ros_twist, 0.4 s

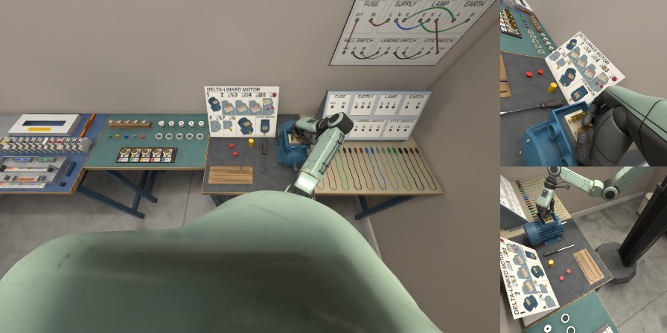R 700 -40 190, 3 4 -100, 63 77 5, 4, tips 22 39 129, 25 71 131, 8 53 86, -14 49 78. Base. Camera 92 20 914, 46 15 -88, 31 -95 0

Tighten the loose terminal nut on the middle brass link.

twist: {linear: {x: 0.000, y: 0.000, z: 0.000}, angular: {x: 0.00, y: 0.00, z: 0.00}}
gripper: {position: 0.000}
thumb: {thumb_x: -0.018, thumb_y: 0.019, thumb_z: -0.001}
index: {index_x: 0.018, index_y: -0.017, index_z: -0.001}
middle: {middle_x: 0.000, middle_y: 0.000, middle_z: 0.000}
ring: {ring_x: 0.000, ring_y: 0.000, ring_z: 0.000}
cmd_vel: {linear: {x: 0.000, y: 0.000}, angular: {z: 0.000}}
